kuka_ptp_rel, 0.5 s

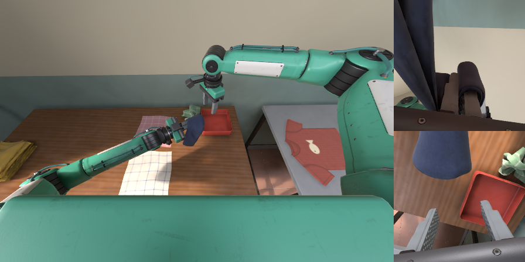R joints 95 26 -96 99 94 -85 -47, 572 -58 1109, 0 0 -100, 87 49 0, 58. L joints 30 43 -62 115 5 0 23, 533 14 1047, 49 -87 0, 83 47 31, 4. Torso joints 758. Base. Head 0 54. Camera 129 1 1538, 58 0 -81, 0 -100 0

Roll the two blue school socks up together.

L: PTP_REL {A1 3.90, A2 0.67, A3 -4.04, A4 0.05, A5 3.97, A6 -0.56, A7 3.85}
L: GRIP(0.2)
